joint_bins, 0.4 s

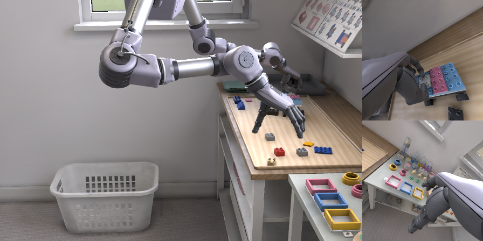R joints -24 51 126 27 -58 32, 397 -406 254, 0 0 -100, 100 0 0, 96, tips 15 -12 123, 26 105 124, 5 106 125, -16 106 122, -40 102 103. L joints 10 24 68 12 -46 21, 514 506 93, -1 -2 -100, -91 -40 1, 8, tips 15 -28 109, 22 -58 110, 5 -45 63, -12 -43 55, -28 -40 51. Torso joints 735. Base. Camera 307 -1675 732, -13 93 -34, 99 13 -1

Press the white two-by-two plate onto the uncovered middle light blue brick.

128 128 128 128 128 128 255 128 128 128 128 128 128 128 128 128 128 128 128 128 128 128 128 128 129 125 126 133 0 128 128 128 128 128 128 128 128 128 128 128 128 128 128 128 128 128 128 128
